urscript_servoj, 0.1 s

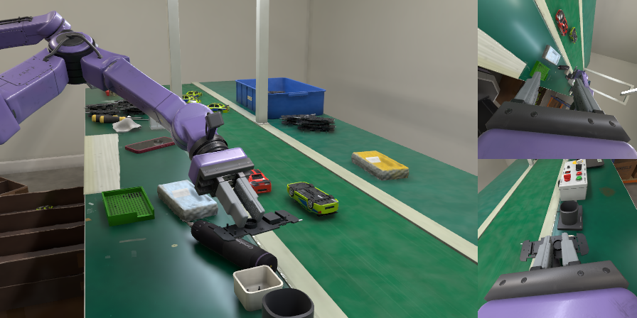R joints 113 -6 -74 114 19 -23 -105, 213 -715 123, -45 -75 -48, -86 52 0, 20. L joints 112 17 84 69 -7 -71 -126, 535 -115 273, -13 -83 -55, -8 -54 84, 64. Torso joints 566. Camera -355 -985 419, 85 43 -31, 45 -89 -1
servoj([1.9638, -0.1067, -1.2895, 1.9876, 0.3268, -0.3931, -1.8332]) # right
rq_move(200) # right
servoj([1.9462, 0.2900, 1.4690, 1.1996, -0.1269, -1.2350, -2.1944]) # left
rq_move(82) # left
set_torso([0.566])

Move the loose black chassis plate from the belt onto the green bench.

servoj([1.9063, -0.1966, -1.3245, 2.1134, 0.4299, -0.5853, -1.6889]) # right
rq_move(254) # right
servoj([1.9453, 0.2910, 1.4686, 1.2019, -0.1284, -1.2322, -2.1957]) # left
